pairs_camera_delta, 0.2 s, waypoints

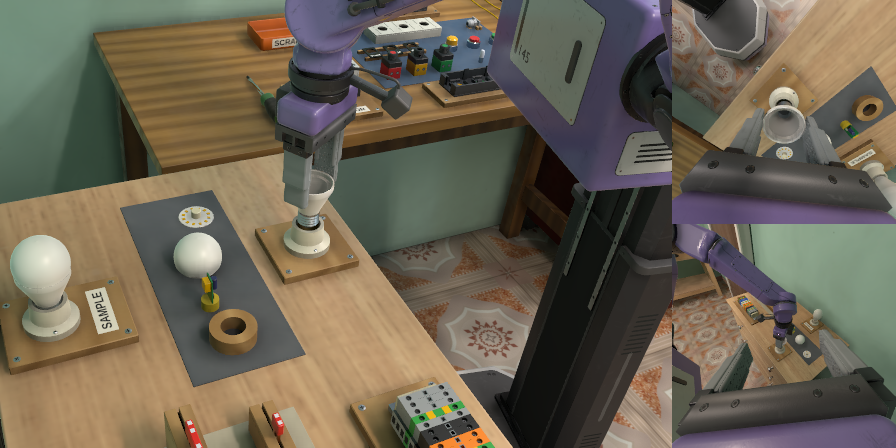R 63 -437 889, -27 88 -39, -94 -33 -10, 94. L -29 -49 909, -9 78 61, -50 49 -71, 55. Camera 626, 9 -79 -61

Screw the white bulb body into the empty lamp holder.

R: position x=+0 y=+0 z=+0 | L: position x=-1 y=+9 z=+7 rotation rx=-0.1 ry=+1.2 rz=+0.9 grip=-5
